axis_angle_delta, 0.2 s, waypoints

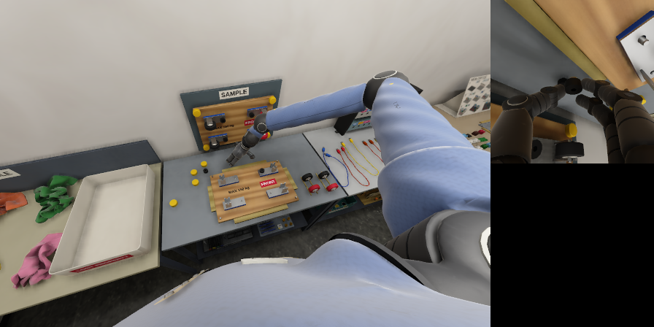R 775 -85 76, 29 37 -88, -73 68 5, 19, tips 0 -22 177, 15 23 178, -15 17 177. Camera 131 -23 866, 60 -13 -79, -22 -98 0

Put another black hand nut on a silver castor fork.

position: -8.2 1.2 1.1; rotation: 0.09 0.01 1.00 22.2; gripper: 1.7; thumb: 0.0 0.2 0.0; index: 0.0 -0.3 -0.1; middle: 0.0 0.1 0.0
